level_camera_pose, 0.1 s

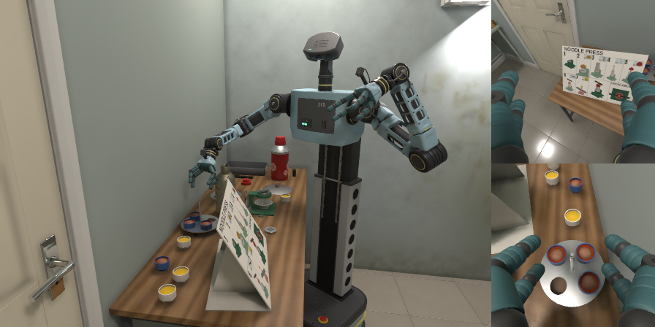R -199 485 1362, -20 63 -75, -97 -1 25, 67, tips 19 -42 131, 19 42 131, -19 42 131, -19 -42 131. L 310 137 1044, -80 50 -34, -30 16 94, 112, tips 19 66 131, 19 -66 131, -19 -66 131, -19 66 131. Base. Camera 684, 0 28 96, 100 1 0
R450621591480563425403499525067t500500500i500500500m500500500r500500500 L578534511420550466470516594112t500500500i500500500m500500500r500500500 B500500500

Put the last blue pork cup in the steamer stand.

R458621587475568431406500534068 L578534511420550467470516594112
